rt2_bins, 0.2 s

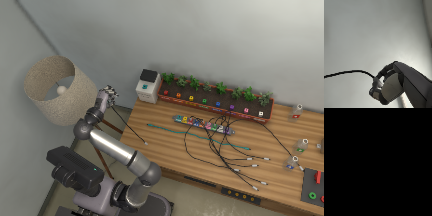R 400 -42 1542, 67 -28 -68, 74 18 65, 3, tips 15 28 90, 15 48 91, 6 38 53, -8 37 47. Base. Camera 9 -529 2460, 37 28 -89, 34 -93 -15

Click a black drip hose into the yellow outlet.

0 128 129 128 128 128 128 254 128 128 128 128 128 128 128 128 128 128 128 128 126 137 128
